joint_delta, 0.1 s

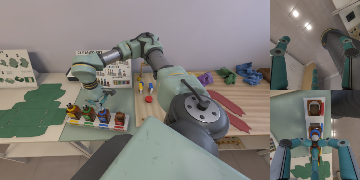R joints 89 47 -93 122 -126 105 133, 414 -200 193, 0 0 -100, 1 100 0, 18, tips 0 -18 132, 14 9 133, -15 8 133. L joints 135 85 -109 124 -127 142 -74, 304 430 348, 0 0 -100, 50 -87 0, 142, tips 0 82 147, 71 -41 147, -71 -41 147. Torso joints 425. Base. Head -52 47. Camera 74 -62 659, 41 -54 -74, -79 -61 0

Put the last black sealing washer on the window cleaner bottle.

R497501499501498498501485t500503499i497498498m504497497 B500500500 E501500
